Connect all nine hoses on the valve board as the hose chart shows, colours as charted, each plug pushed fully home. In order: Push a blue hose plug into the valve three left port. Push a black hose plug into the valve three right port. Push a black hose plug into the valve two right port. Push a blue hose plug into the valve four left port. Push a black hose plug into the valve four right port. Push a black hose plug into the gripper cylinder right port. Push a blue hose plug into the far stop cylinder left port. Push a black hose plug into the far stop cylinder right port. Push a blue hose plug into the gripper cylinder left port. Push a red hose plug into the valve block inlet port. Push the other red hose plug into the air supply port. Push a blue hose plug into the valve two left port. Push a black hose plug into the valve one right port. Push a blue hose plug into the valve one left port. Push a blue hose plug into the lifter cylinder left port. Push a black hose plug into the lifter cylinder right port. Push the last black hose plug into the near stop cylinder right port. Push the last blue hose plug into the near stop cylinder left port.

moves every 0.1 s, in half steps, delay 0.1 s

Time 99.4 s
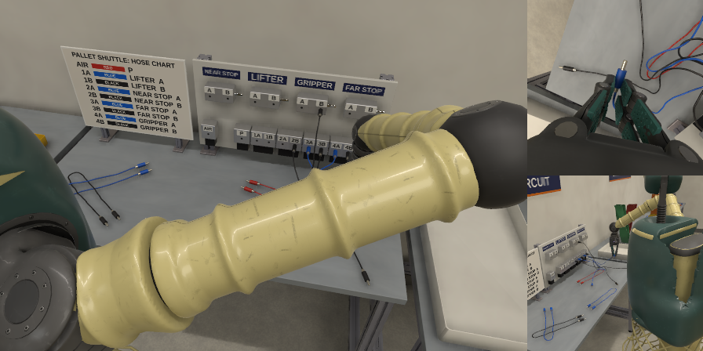C540 R565676442500600500506500600013e561556339

R496456549500570500500
R495456548500570500500e474470543
R496458549500572500500e474472543
R496458549500572500500e471470545
R496458549500570500500
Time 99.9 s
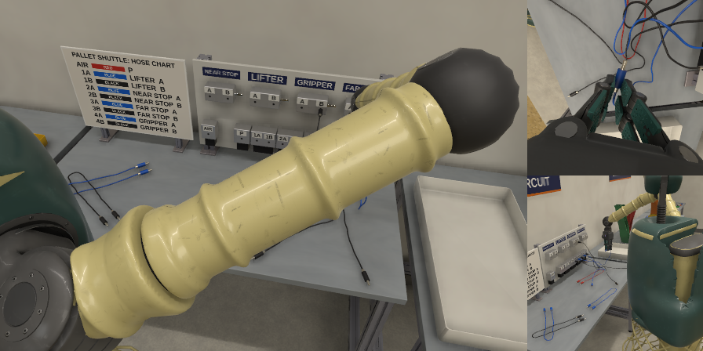C540 R564665455500600500568500574013e553547352

R496456549500570500500
R496456549500570500500
R496458549500570500500
R496460549500568500500e466480542
R499462550500562500500
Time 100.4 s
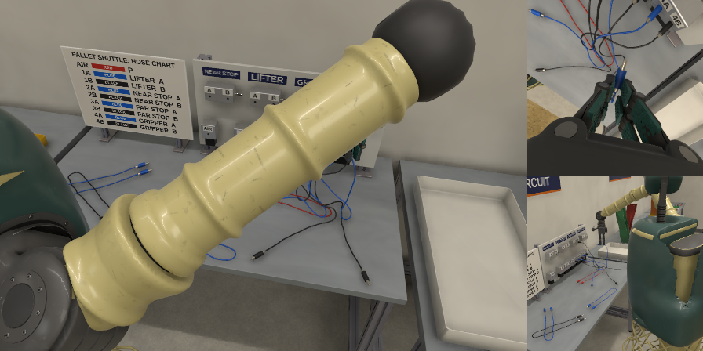C540 R563653469500600500599500515013e543540365

R502472552501546499500
R505480558501530499500
R506492560500516500500
R509498557
R509500549
